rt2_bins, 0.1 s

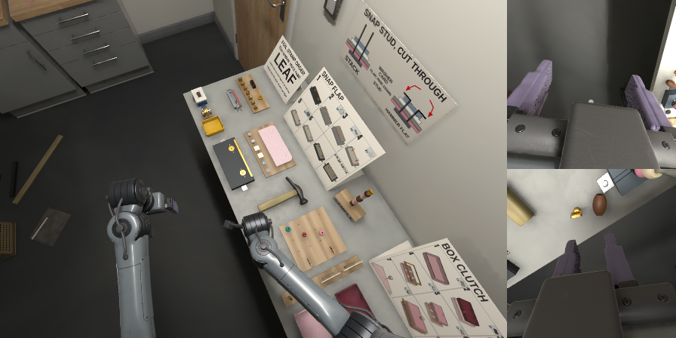R 316 -32 118, 0 0 -100, -99 16 0, 33. L 420 261 264, 0 0 -100, 0 -100 0, 94. Base. Camera 215 -9 1043, 36 -6 -93, -17 -99 0

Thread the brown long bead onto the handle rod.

0 124 125 118 128 128 117 164 128 128 128 128 128 128 0 128 128 128
